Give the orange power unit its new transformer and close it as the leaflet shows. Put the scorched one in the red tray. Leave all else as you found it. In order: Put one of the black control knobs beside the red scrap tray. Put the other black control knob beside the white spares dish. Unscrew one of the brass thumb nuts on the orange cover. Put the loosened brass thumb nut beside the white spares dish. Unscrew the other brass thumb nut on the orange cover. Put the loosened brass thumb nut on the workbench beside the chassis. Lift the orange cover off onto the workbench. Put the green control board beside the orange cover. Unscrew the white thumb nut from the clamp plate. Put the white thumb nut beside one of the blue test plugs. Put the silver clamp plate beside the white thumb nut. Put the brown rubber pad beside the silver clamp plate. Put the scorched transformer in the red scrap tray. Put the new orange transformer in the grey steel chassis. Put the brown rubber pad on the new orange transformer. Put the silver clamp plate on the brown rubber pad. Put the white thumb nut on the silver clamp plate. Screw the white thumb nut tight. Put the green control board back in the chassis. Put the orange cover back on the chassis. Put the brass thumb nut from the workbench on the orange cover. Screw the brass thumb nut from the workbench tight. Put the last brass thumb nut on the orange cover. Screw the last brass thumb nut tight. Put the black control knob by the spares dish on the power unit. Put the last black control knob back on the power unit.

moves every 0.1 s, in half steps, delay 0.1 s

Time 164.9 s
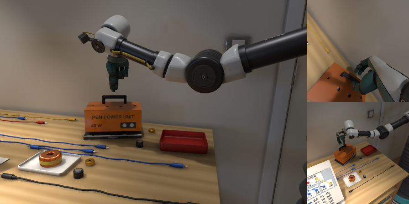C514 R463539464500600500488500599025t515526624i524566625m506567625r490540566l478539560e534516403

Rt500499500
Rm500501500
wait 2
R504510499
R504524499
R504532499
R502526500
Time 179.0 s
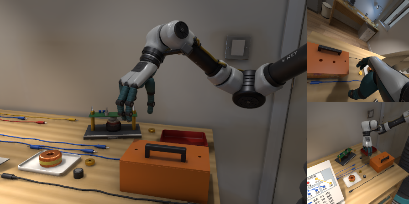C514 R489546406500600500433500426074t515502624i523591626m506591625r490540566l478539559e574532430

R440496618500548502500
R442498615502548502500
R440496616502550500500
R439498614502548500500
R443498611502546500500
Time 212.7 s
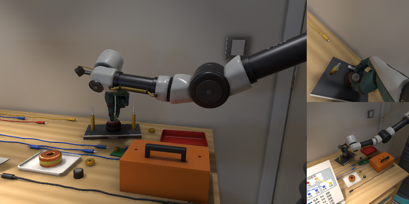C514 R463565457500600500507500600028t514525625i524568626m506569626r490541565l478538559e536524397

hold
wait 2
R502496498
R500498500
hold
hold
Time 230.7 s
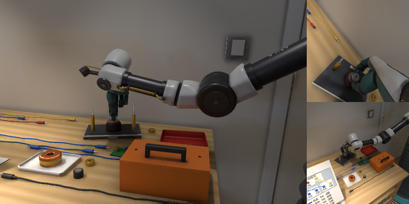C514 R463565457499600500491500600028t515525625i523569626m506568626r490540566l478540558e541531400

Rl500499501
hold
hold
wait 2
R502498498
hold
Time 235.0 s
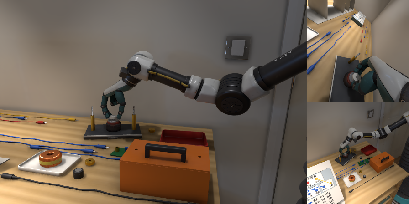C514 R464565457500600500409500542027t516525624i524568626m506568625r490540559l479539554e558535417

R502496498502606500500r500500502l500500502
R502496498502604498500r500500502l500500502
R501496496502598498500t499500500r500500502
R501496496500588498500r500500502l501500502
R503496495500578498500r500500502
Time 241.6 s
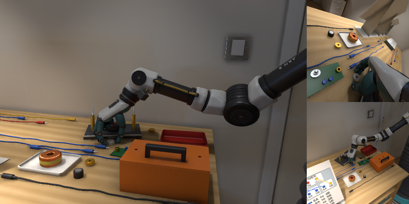C514 R465578431500600500404500473031t515523624i524569625m507569625r490543556l478542551e563541414

R502470500t500491501i500510500m500510500r500499504l500499503
R501452506500502500500t500495500i500506500m500506500r500498507l501498505
R500442516500504500500t500501500i499500500m500501500l501499503
R499436549500508500500m500498500r499501503
R497436581500512500500i500498500r500500502l500500502
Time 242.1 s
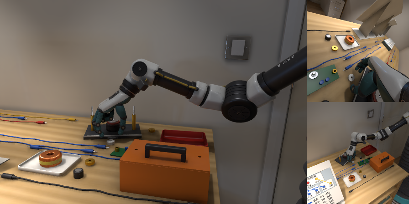C514 R465570433500600500403500474045t515517624i524577625m507577625r490541563l479539556e562539416

R494440604500514500500r500500502
R494444602500514500500l500500502
R497458575502512500500r500499501
R501470546502508500500l501500502
R503484520
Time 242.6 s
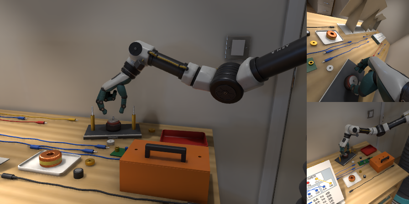C514 R463558455500600500401500485043t515518624i524576625m507575625r490540566l478539559e556526423

R503490508
hold
hold
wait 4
R502516498
R500534498500502502500
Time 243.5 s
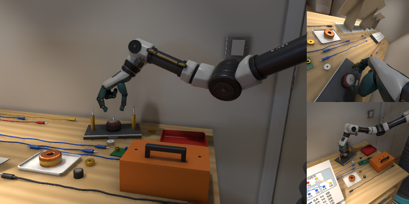C514 R463557457500600500401500486043t515518624i524576625m507575625r490540566l479539560e555525423

R502544498
R502538498
R502532498
R501522496
R504510497
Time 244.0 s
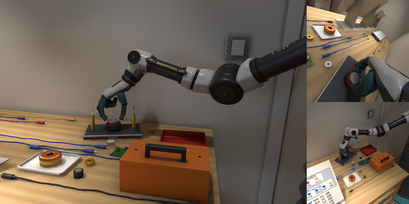C514 R463567457500600500401500486043t515518624i524576625m507575625r490540566l479539560e555527422

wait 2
R502496498
Rm499500500
Rt500510500i500495500m500495500
Rt499500500m500495500
Ri500495500m500499500
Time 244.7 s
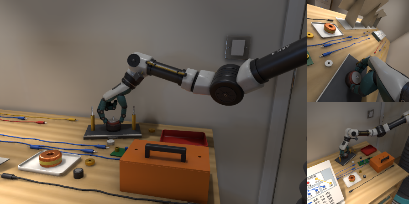C514 R463568457500600500401500486040t515519625i524574625m506575625r490540566l479539560e555528421

Rt500505499i499499499m500499499l500500499
Rt501511498i499499499m500498499r500500498l500500497
Rr500500497
Ri500497500r500500497l500500497
Rt501507499m500497499r500500497
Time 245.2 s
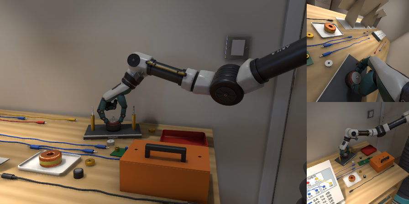C514 R463568457500600500401500486038t515520624i524573625m506574625r490540564l479539557e555528421

Rr500500497l501501498
Rl501501498
hold
Rr500501498l500501498
R502492498
R502484498
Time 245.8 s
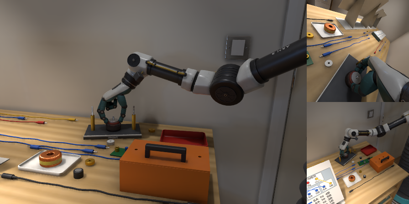C514 R463568457500600500401500486037t515521624i524573625m507573625r490540560l479541554e555528421

R502478498t500507499r499501499
R504476497t500507499i500497499m500497500
R504472497r500501499l500500499
R504472497i500498500m500498500r500501499
R502478498t500503500i500498500m500498500
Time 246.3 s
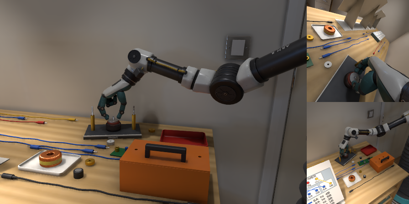C514 R463565457500600500401500486026t516528623i524569624m506569624r490541558l479541553e556527422

Rt499499502i500498501m500497501r500498508l500498507
Rt499498501i500501501m500500501r500498508
R504496497t500504499i500497499m500497499r500500504l500499504
Rt500499500i500498500m500499500r500500502l500500502
hold
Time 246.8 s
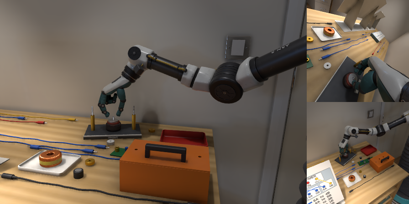C514 R463562457500600500401500486022t515530624i524567625m506567625r490540564l478539558e555526422

Rt499487501i500510501m500510501
Ri500510500
Rt500492500
hold
hold
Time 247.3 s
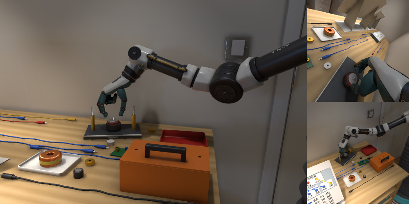C514 R463562457500600500401500486041t515519624i524575625m506575626r490540566l478539559e555526422

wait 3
R502480498
R502466498
R502464498
R504476497
hold
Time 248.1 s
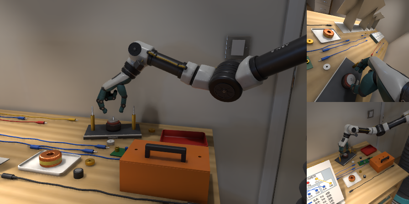C514 R463558457500600500401500486042t515518624i524575625m506576626r490540566l478539559e555525423

hold
hold
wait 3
R502514498
R502534498
R504544497
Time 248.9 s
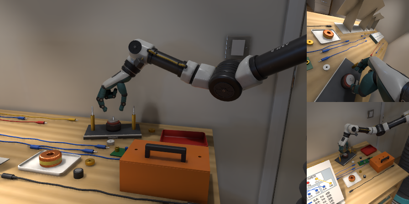C514 R463558457500600500401500486042t515518624i524575625m506576626r490540566l478539559e555525423

R504540497
R504532497500498500500
R501522496
R502510498500500500500
hold
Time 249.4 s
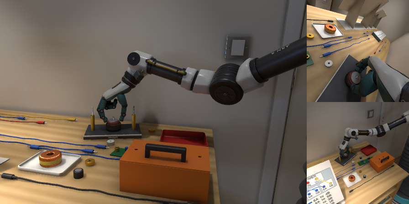C514 R463568457500600500401500486042t515518624i524575625m506576626r490540566l478539559e555527421

hold
R504496497
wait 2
Ri500495500m500494500
hold
Rt500501500i500495500m500499499
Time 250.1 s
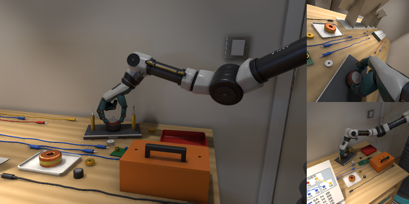C514 R463568457500600500401500486041t515518624i524573625m506575626r490540566l478539559e555527421

Rt500502500i500499500m500498499
Rt500507500i500498500m500496499r500500499l501500499
Rt501509499i499497499r500500497l501500497
Ri499496499m500496499
Ri499495499m500495499r500500497l501500497
Rr500500497
Rl500500498
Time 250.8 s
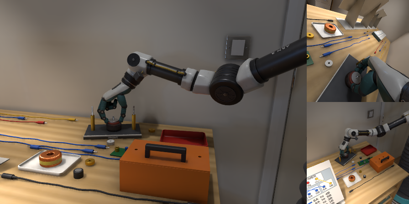C514 R463568457500600500401500486037t515520624i524572625m507572625r490540563l479539556e555527421

Rt500508499r500501498l500501498
hold
R504492497l500501499
R502484498r499501499
R502478498m500495499
R502476498t501507499i500496500m500495499
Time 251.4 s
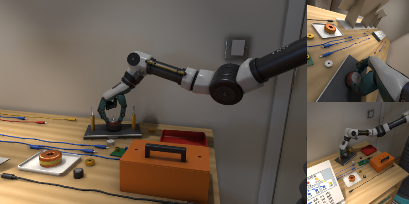C514 R463568457500600500401500486033t515522624i523569625m507571625r490541559l479540554e555527421

R504472497t501509499r500501499l500500499
R504470497t501511498i500495499m499494498r500501498l500501499
hold
R502488498
R502494498t500508498m500495499r500501499l500500499
